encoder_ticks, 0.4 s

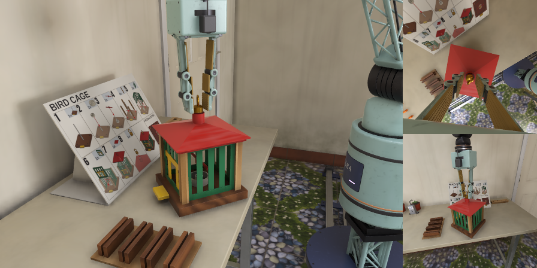R joints -20 26 96 0 58 85, 732 261 259, 0 0 -100, -90 -43 0, 39. Torso joints 32. Base. Camera 767 1031 475, -5 -93 -37, -100 6 -1
1816,2343,3136,2049,2712,3011,39,32,0,0,2048

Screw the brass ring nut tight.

1815,2343,3136,2047,2712,2597,39,32,0,0,2048
